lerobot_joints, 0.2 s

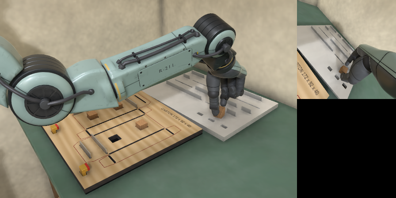R joints 22 38 64 19 -71 -32, 775 -197 49, 0 0 -100, 99 15 0, 19, tips 19 29 148, 20 83 150, 8 52 89, -13 48 80. Torso joints 623. Base. Camera 176 -535 447, 61 63 -48, 70 -72 -5
{"j1.pos": 22.1, "j2.pos": 38.3, "j3.pos": 64.2, "j4.pos": 19.0, "j5.pos": -70.7, "j6.pos": -32.0, "grip.pos": 17, "thumb_x.pos": 19.2, "thumb_y.pos": 29.4, "thumb_z.pos": 148.4, "index_x.pos": 19.8, "index_y.pos": 82.9, "index_z.pos": 150.0, "middle_x.pos": 8.3, "middle_y.pos": 52.2, "middle_z.pos": 89.1, "ring_x.pos": -13.4, "ring_y.pos": 48.4, "ring_z.pos": 79.5, "t1.pos": 622.9, "forward.pos": 0.0, "left.pos": 0.0, "turn_left.pos": 0.0}

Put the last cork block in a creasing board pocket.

{"j1.pos": 22.0, "j2.pos": 38.0, "j3.pos": 63.9, "j4.pos": 18.9, "j5.pos": -70.0, "j6.pos": -32.0, "grip.pos": 12, "thumb_x.pos": 19.2, "thumb_y.pos": 33.0, "thumb_z.pos": 148.4, "index_x.pos": 19.8, "index_y.pos": 78.5, "index_z.pos": 149.9, "middle_x.pos": 8.2, "middle_y.pos": 52.4, "middle_z.pos": 89.3, "ring_x.pos": -13.3, "ring_y.pos": 48.4, "ring_z.pos": 79.6, "t1.pos": 623.0, "forward.pos": -0.1, "left.pos": 0.0, "turn_left.pos": 0.0}
